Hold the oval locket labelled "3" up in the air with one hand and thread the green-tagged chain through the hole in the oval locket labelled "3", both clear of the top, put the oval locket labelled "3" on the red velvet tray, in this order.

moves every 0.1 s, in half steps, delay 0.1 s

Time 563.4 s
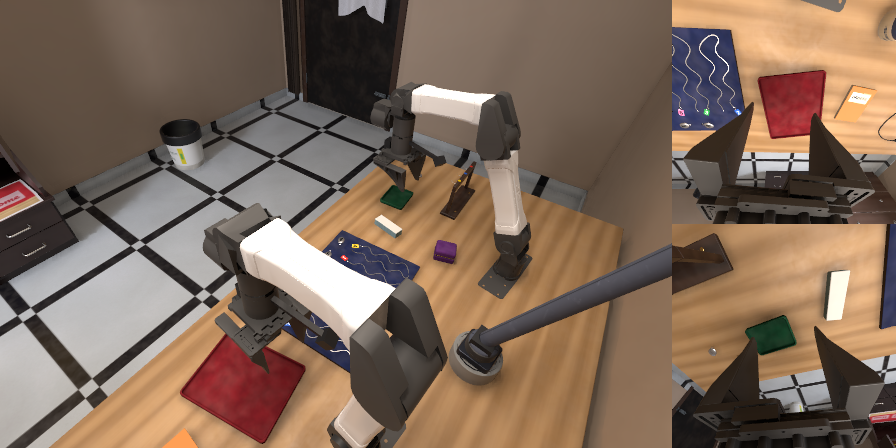C543 R557656460502600498430500428075 L479645323501600500430500428075

hold
L499502503500504500500
L499504507500510500496
L497510517500520500500
L494516529500534500494
L490524544500550500500
L486530557500564500494
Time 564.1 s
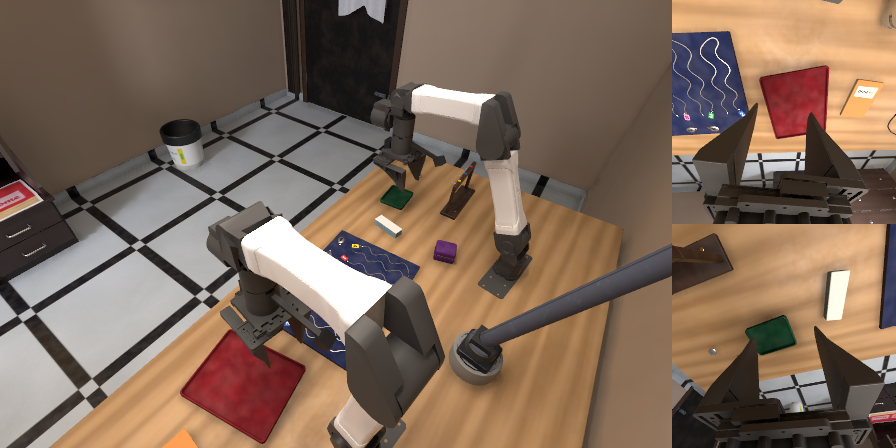C543 R557656460502600498430500428075 L479647326501600500421500439065

L485532568500574500500
L482532576501582502494
L481534579501584502500
L483536583501582502493
L483540587500584500500
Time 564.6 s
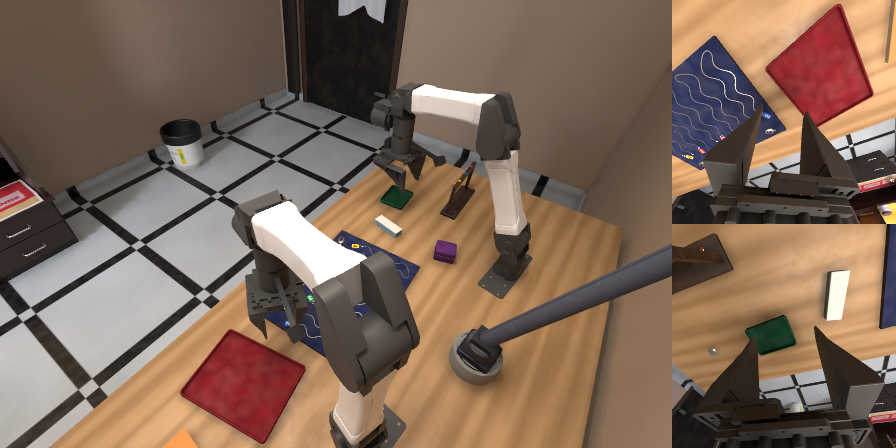C543 R557656460502600498430500428075 L476654340500600500401500489046

L482546590500584500497
L481552588500584500500
L481556588500582500500
L484554584500576500500
L486550575501564502500
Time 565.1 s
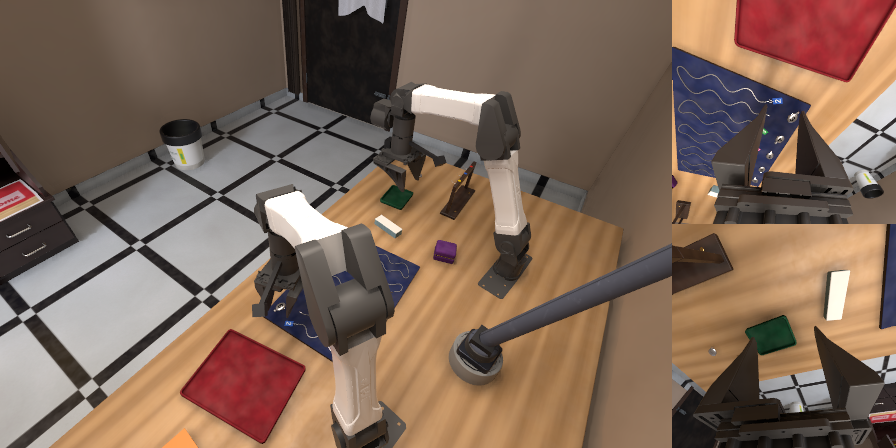C543 R557656460502600498430500428075 L472664359501600500412501548043

L489540558501550502500
L492530541500536500500
L495520527500522500500
hold
hold
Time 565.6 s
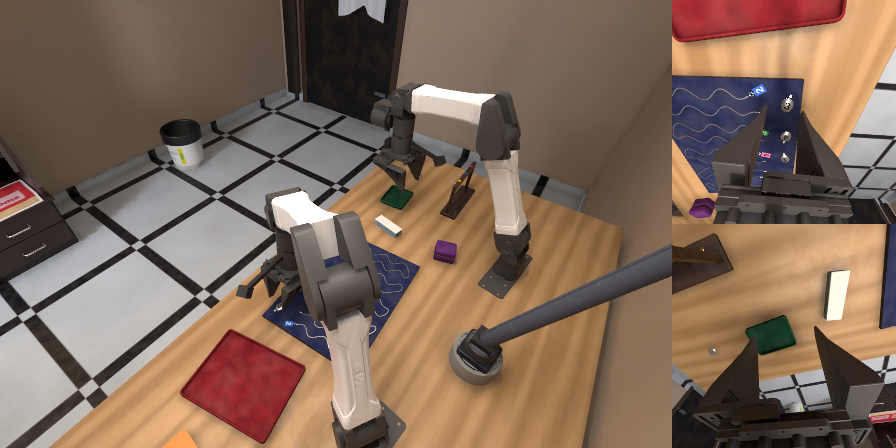C543 R557656460502600498430500428075 L470671368500600500431500572043

hold
L500506509502504499497
L501514513504506498495
L502526514505510498500
L503536512507512497500
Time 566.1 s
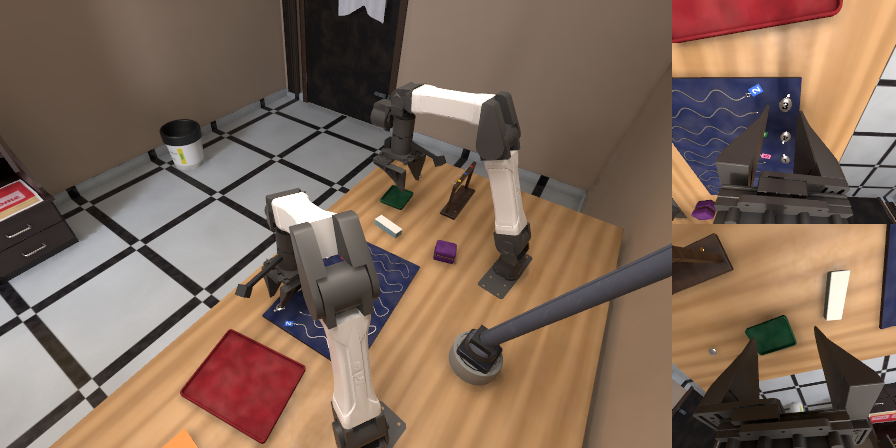C543 R557656460502600498430500428075 L470673370501600501432500574038

L507536510507512497500
L507530510506508495500
L502518505503504497500
hold
hold
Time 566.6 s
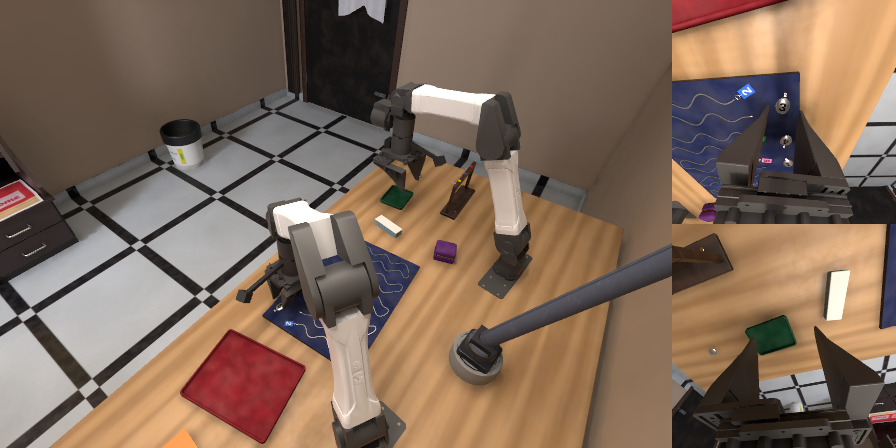C543 R557656460502600498430500428075 L470678372503600506437497577038

L502508499
L504512498
L503516497
L503522497
L504522498
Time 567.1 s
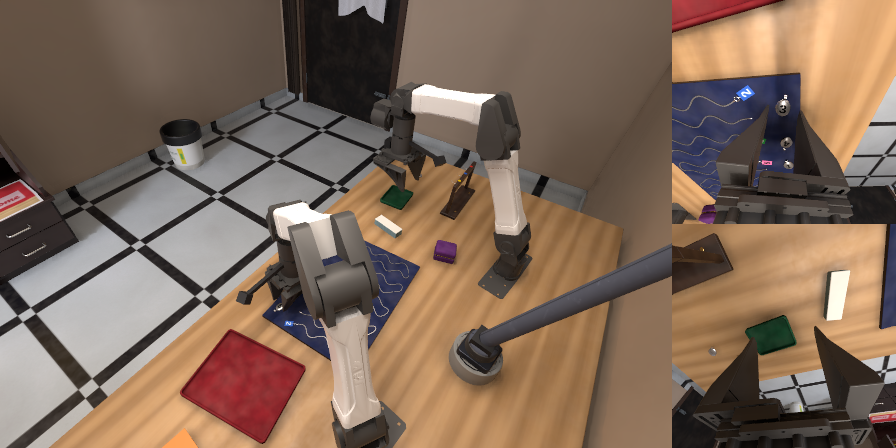C543 R557656460502600498430500428075 L471680372503600506437497577038

L502520499
hold
L503510501500502500497
hold
L502510499502500499497
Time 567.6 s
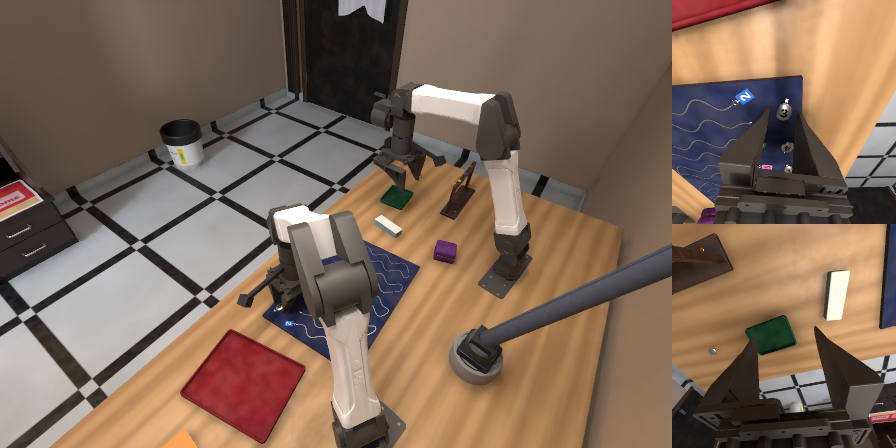C543 R557656460502600498430500428075 L471681371503600506437497578035

hold
L503512503499502498497
L503512501499502498500
L499510503499500498497
hold
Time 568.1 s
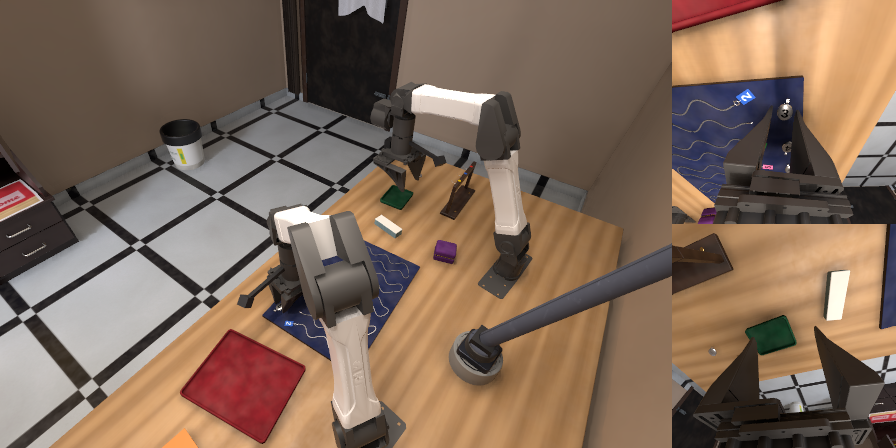C543 R557656460502600498430500428075 L471681371503600506437498577026

L502510504500502500497
hold
L499510503502500499497
hold
L502510504500502500497
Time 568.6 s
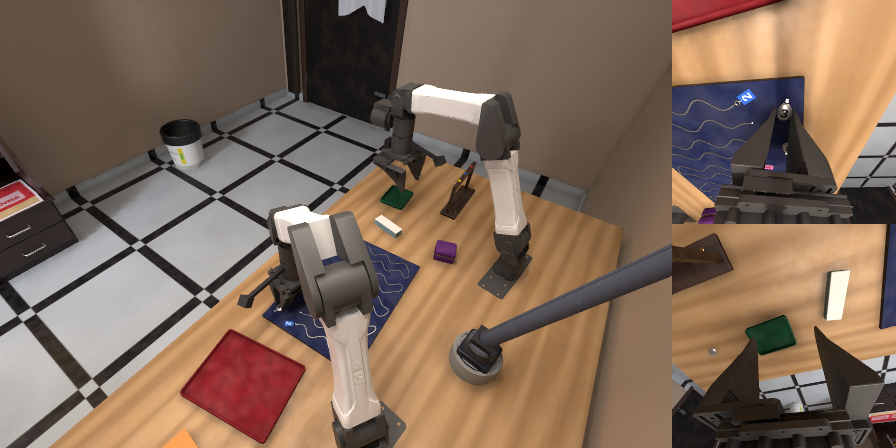C543 R557656460502600498430500428075 L471681371503600506437498577020

hold
L499510503502500499497
hold
L502510504502502499497
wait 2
R497500493 L500504504
R493502484500500500497 L502496504
R486504465500498500500 L502480504
R477506445500496500497 L496460502503500501500
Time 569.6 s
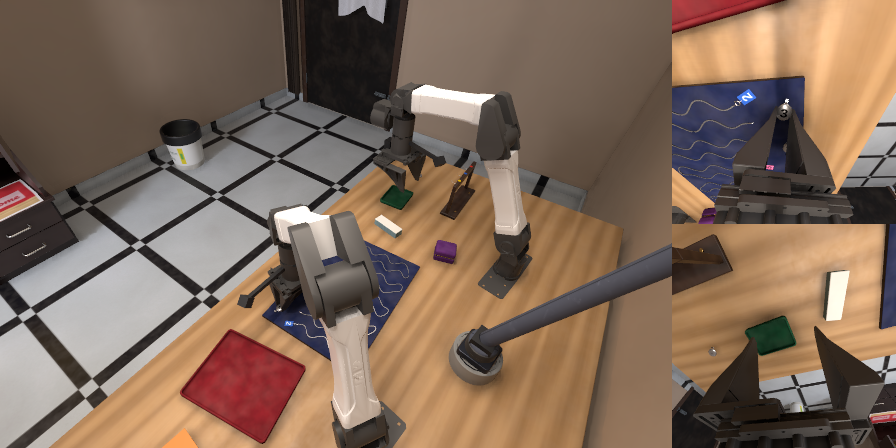C543 R556657459502600498430500428072 L471681371503600505437498578018

R469506422 L489436496508498507500
R465508404503496501497 L481418487516498515500
R463508396503494501500 L465406467526496528500
R461510390503492501497 L452404447534492540500
R459510391502492499500 L444406431540486550500
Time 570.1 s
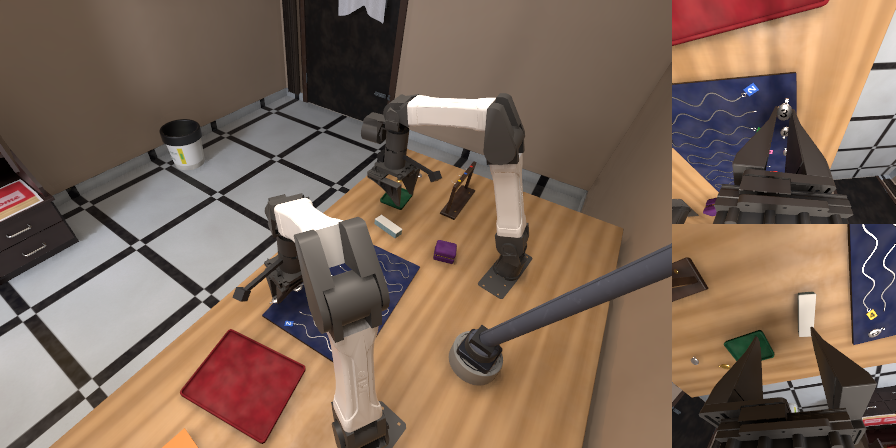C543 R549658441502600498433500426064 L467666368492599515436483575018

R458512389502492499497 L440410426545482559500
R459510391501492502500 L437412425544478563500
R458510389501492502497 L436414422543474566500
R460510393503492501500 L432416419541468565500
R460510393502494499497 L430420415541464565500
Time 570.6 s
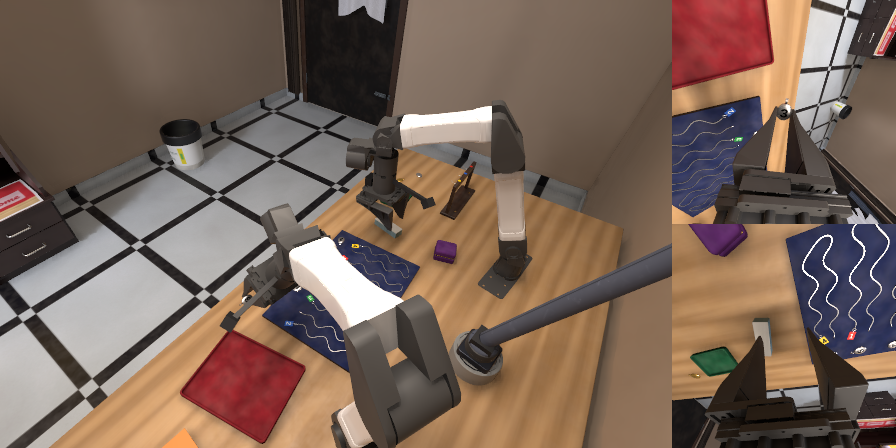C543 R540661417501600499437500422058 L454646352449576539445436553018

R460512393502494499500 L430422409539460566500
R459512391500494500497 L431422402536458565500
R460510389 L432426404534456564500
R459510387501498502497 L432428408533456562500
R459512387 L439438416529458555500
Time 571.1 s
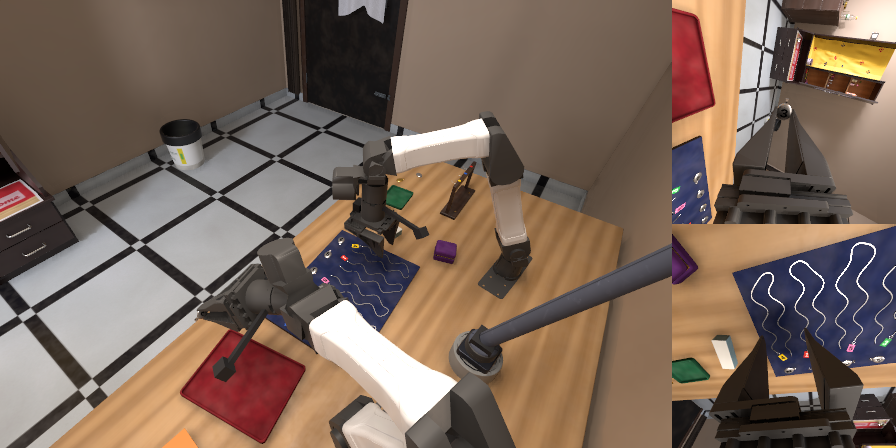C543 R531663394501600499440500420049 L439630333411532533473406519018

R461516390502502499497 L450448424525464546500
R460518393 L463462442518472534500
R461522395500504500497 L475478461511482524500
R462522394500506500500 L488490479506490513500
R465524395502508499497
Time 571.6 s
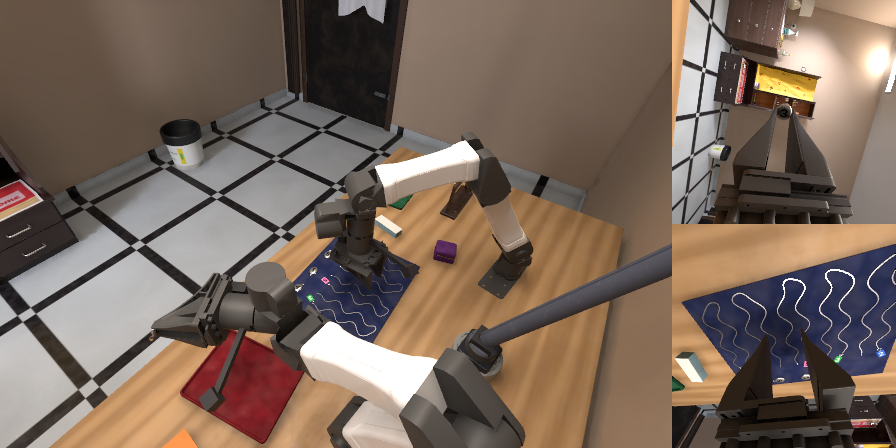C543 R522666371500600499439499421043 L430621321401501516499400501018

R465522404502508499500
R470518419502506499497
R479514439
R487512457499502498497
R496510477
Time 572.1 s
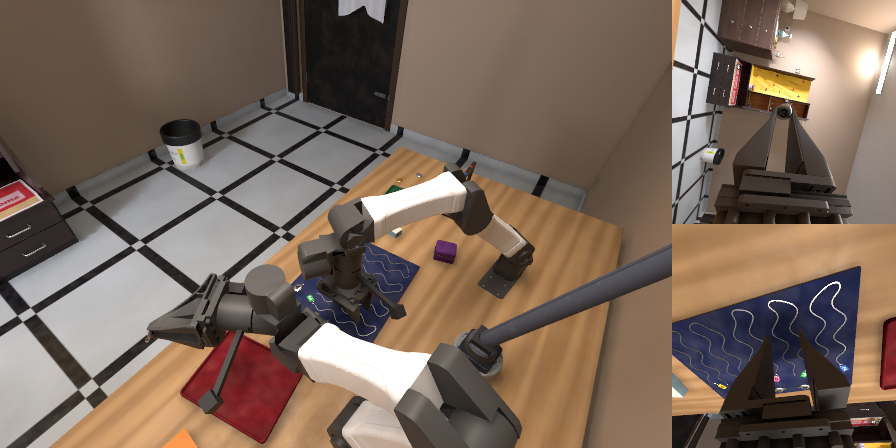C543 R516670354499600500435500424034 L430621321401500515500400500018

R499508489502502499497
hold
R501504497501500497497
hold
hold
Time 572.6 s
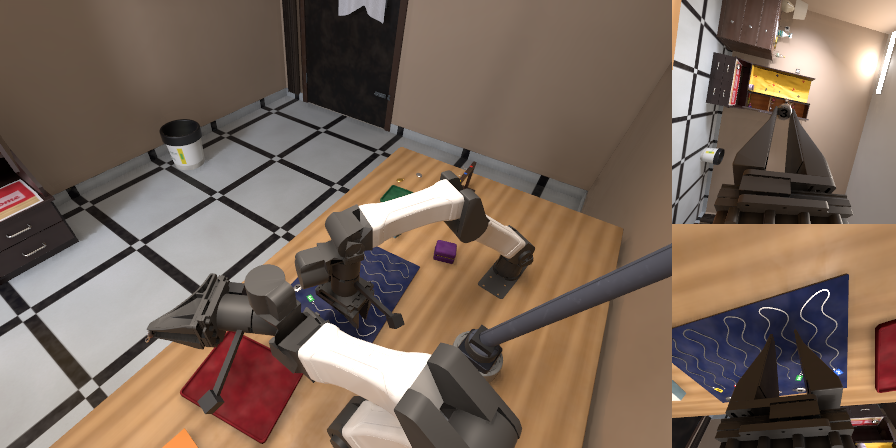C543 R515671352500600500435500424028 L430621321401500515500400500018

R501510497500500500497
R501516497498502501500
R505530491496504502497
R506534489495506502500
R502528490
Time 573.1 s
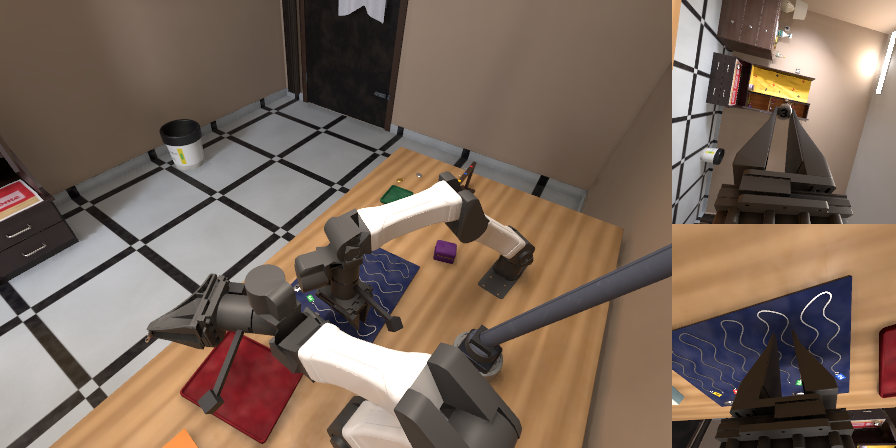C543 R515675351500600499434499425022 L430621321401500515500400500018

R500518491495504502500
R499506494
hold
R502496495499500503500
hold
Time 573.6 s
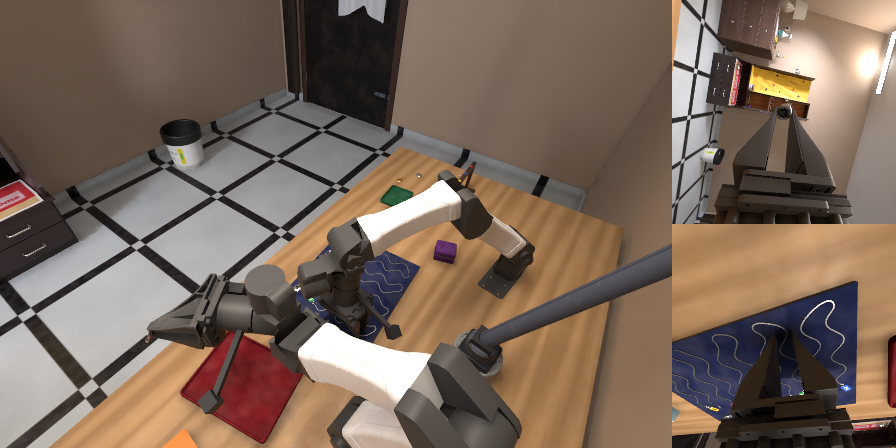C543 R515679350499600497432497427022 L430621321401500515500400500018

hold
R498498495
R497500493
R497502493
R496506495
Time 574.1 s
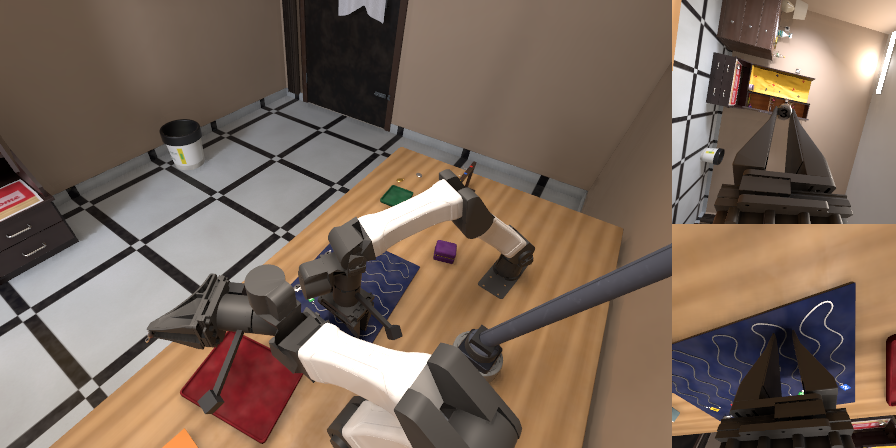C543 R516678350498600497432496427022 L430621321401500515500400500018

R497508497
R501510497
hold
R503510501501500497497
hold
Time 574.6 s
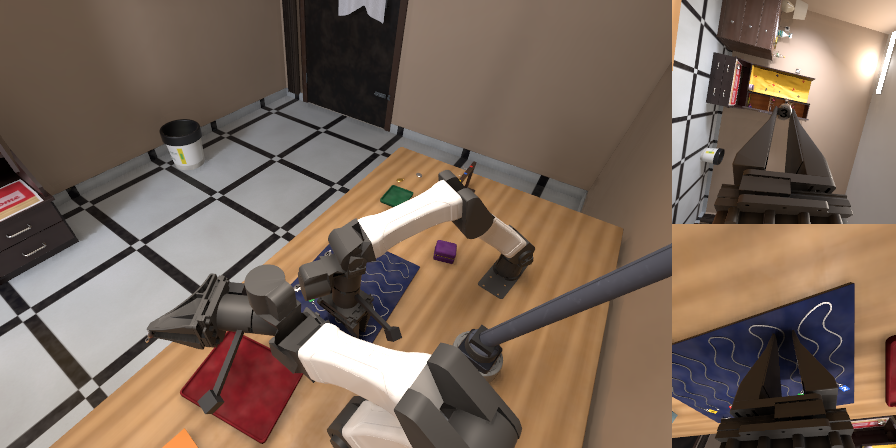C543 R515679350498600497432496427019 L430621321401500515500400500018

R503504497500500500497
hold
R502504499499500498497
hold
R504504498501500497497
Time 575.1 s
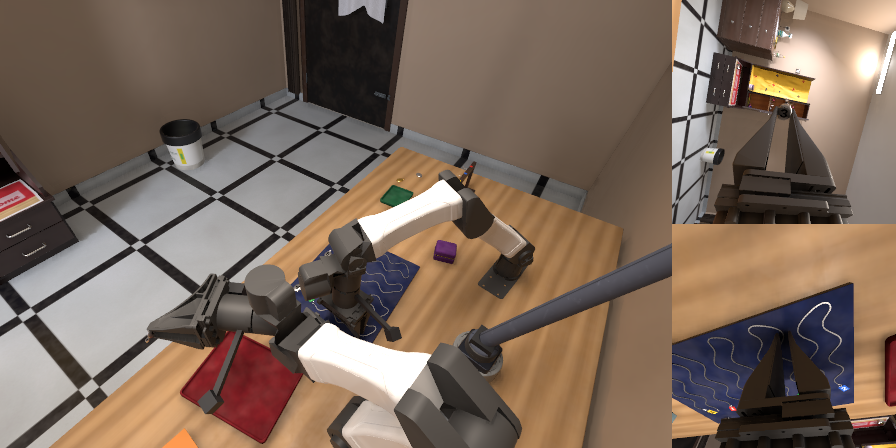C543 R515679350498600496432496427013 L430621321401500515500400500018

hold
R502504499500500500497
hold
R502504499500500500497
R503502501
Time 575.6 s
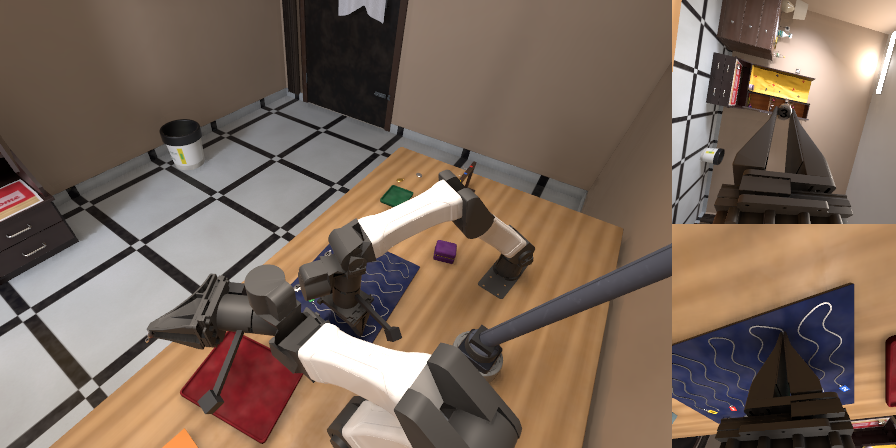C543 R515679349497600496432495427000 L430621321401500515500400500018

R501498502
R498488501
R496472500499502503500
R487456506496504506500
R482442513495506509500
R472420521492510517500
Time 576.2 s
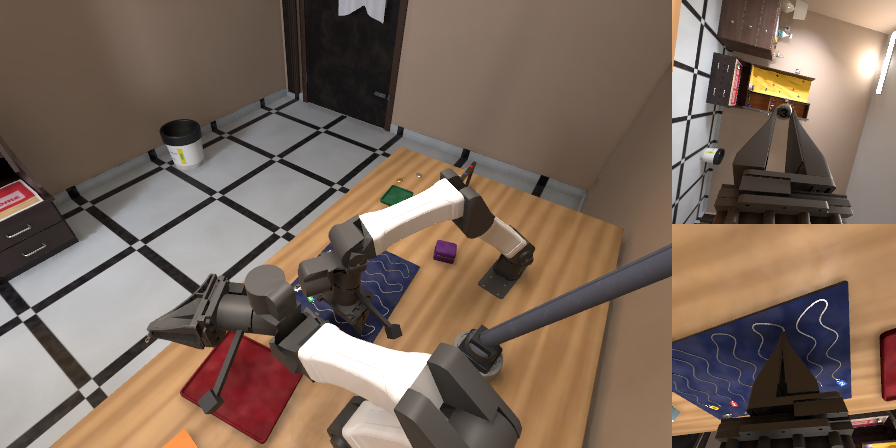C543 R514675350496600496431494428000 L430621321401500515500400500018

R468400526490514522500
R463382530488518527500
R460370532486520531500
R459360536483522534500
R457354540482522537500
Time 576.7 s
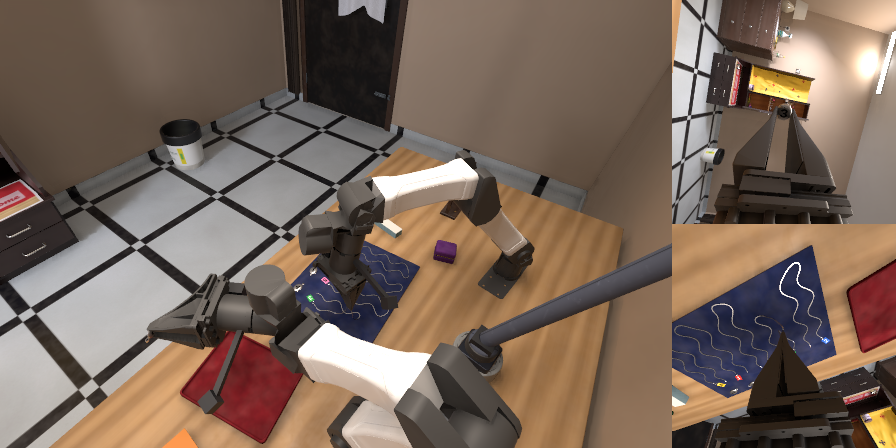C543 R507654356478597490426477437000 L430621321401500515500400500018

R454350543481524540500
R450350545482524541500
R451350547480524542500 L502504504498500501500
R451350547479524545500 L507504515498504501500
R454346549479522549500 L516504535500512500500
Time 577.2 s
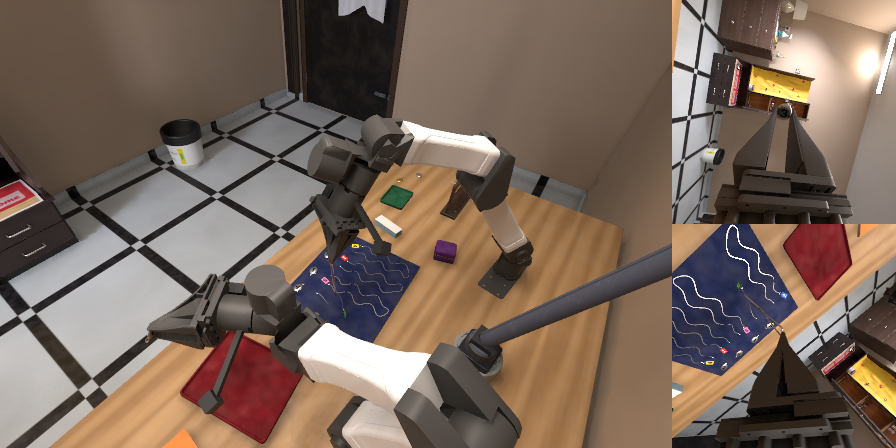C543 R496624365449584483428448455000 L430621321401500516500400500018

R456342553479522556500 L527504558500522500500
R459340559480520557500 L541502580500530500500
R463336563478520558500 L552502595500536500500
R467340568480520557500 L562502606500540500500
R473340570481520559500 L567506608500542500500
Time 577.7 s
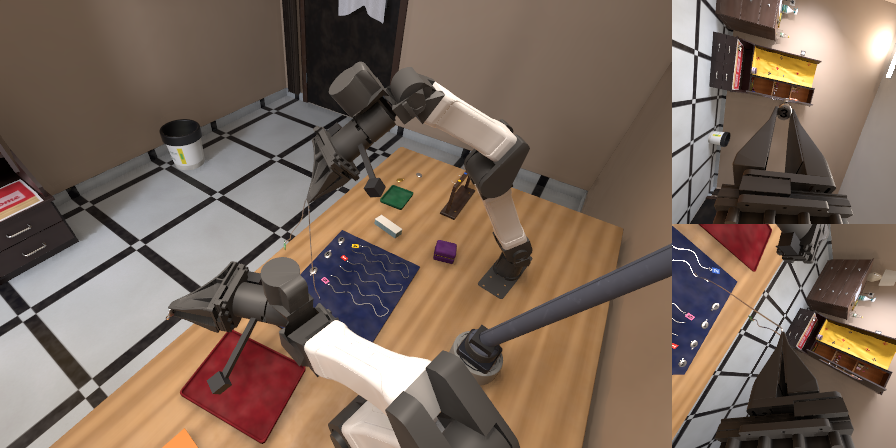C543 R486592377419556483449418475000 L437621336406500534500400500018

R473340570484518560500 L574506605500544500500
R475344564483516558500 L580506598498544501500
R481356550484512556500 L585504595498544501500
R488370532485508553500 L590500591500544500500
R491394515487504543500 L596500586500544500500
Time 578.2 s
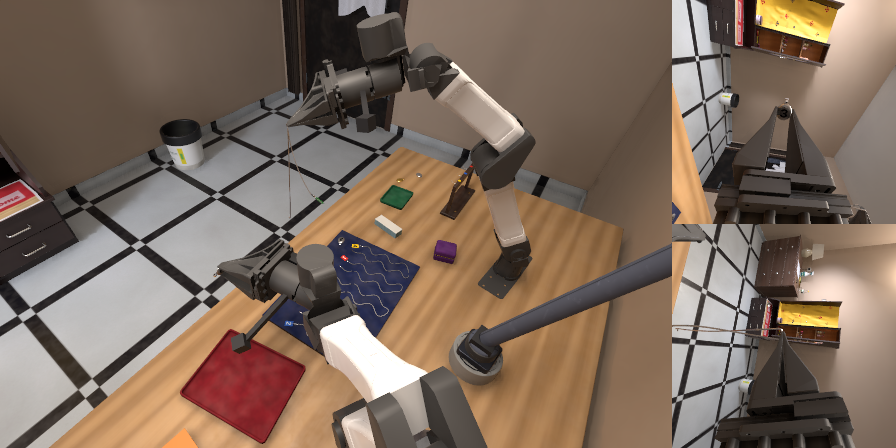C543 R480562391402517490484402491000 L453622357421500562500400500018

R496420500489500534500 L603500580501542502500
R500444491491496524500 L608498574501542502500
R500460487492496517500 L611496566501542502500
R503484477494494507500 L601496553500538500500
R507500466496492500500 L588496543500534500500
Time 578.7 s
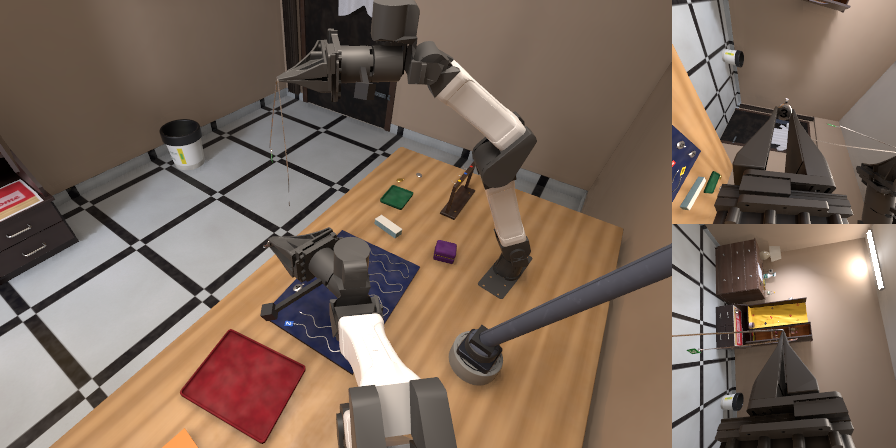C543 R479548390401495490505400499000 L475622373444500583500400500018

R506508464498494495500 L566496534500524500500
R508506470499494494500 L548496522500516500500
R509500481 L528496513500510500500
hold
hold
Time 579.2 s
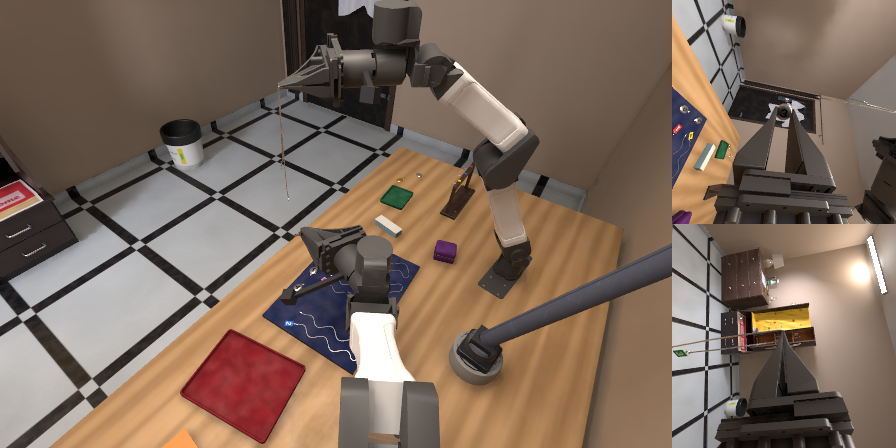C543 R480550385401498486502400500000 L487622378456501590500400501018

hold
hold
hold
hold
hold
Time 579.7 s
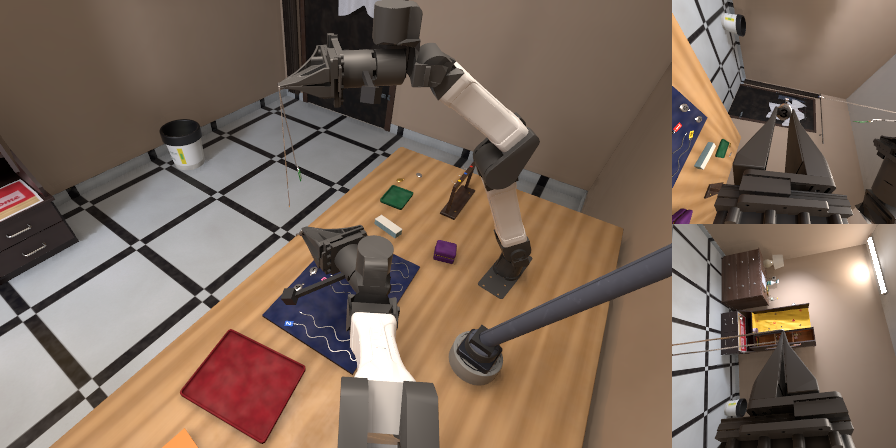C543 R480550385401498486502400500000 L487622378456501590500400501018

hold
hold
hold
hold
hold
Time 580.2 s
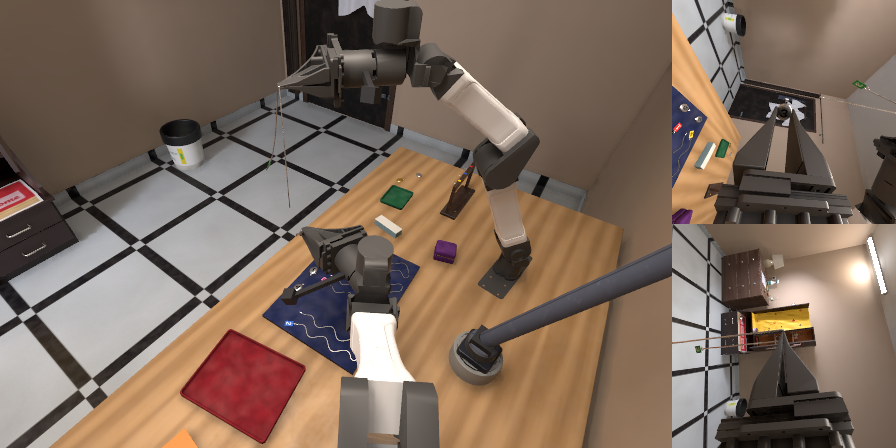C543 R480550385401498486502400500000 L487622378456501590500400501018

hold
hold
hold
hold
hold
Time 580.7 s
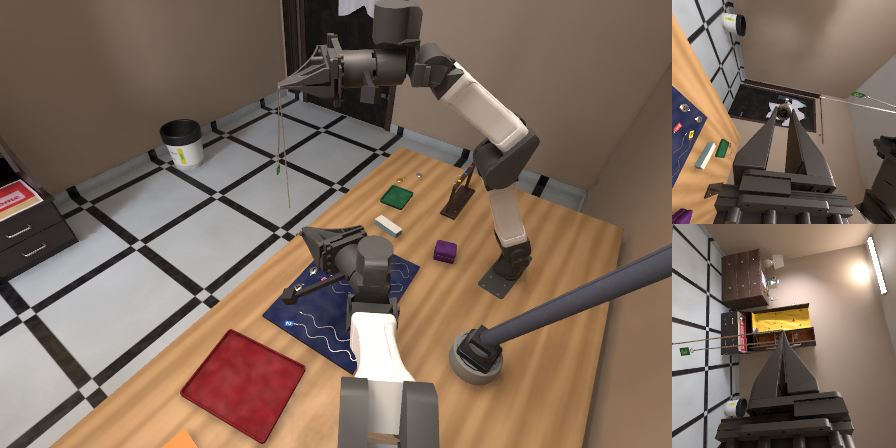C543 R480550385401498486502400500000 L487622378456501590500400501018

hold
hold
hold
hold
hold
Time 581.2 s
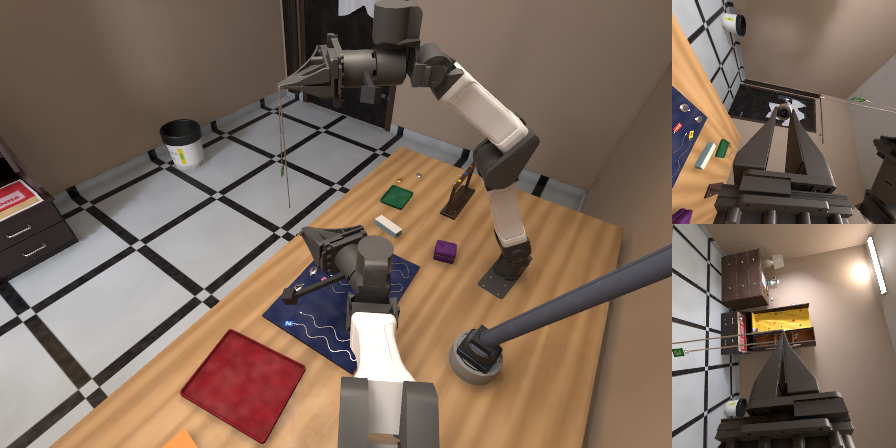C543 R480550385401498486502400500000 L487622378456501590500400501018

hold
hold
hold
hold
hold
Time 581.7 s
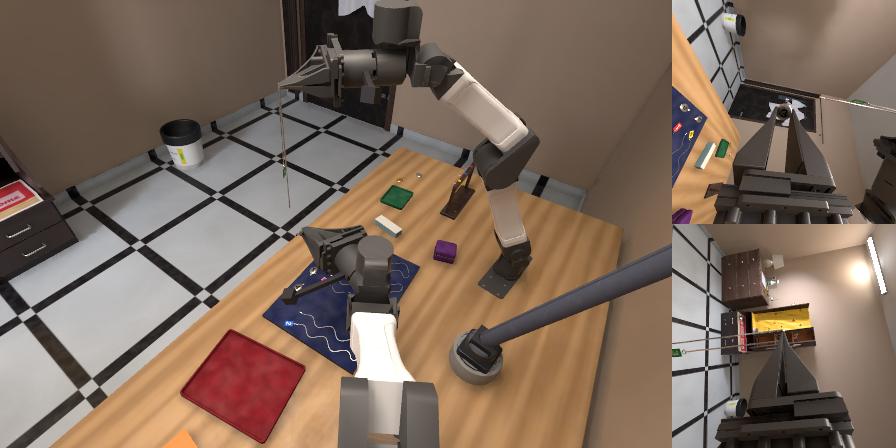C543 R480550385401498486502400500000 L487622378456501590500400501018

hold
R500506491499498498500 L501496502
R501514484498496496500 L500496500
R500522480499496494500 L500496500503500501500
R502524479499496494500 L497496499
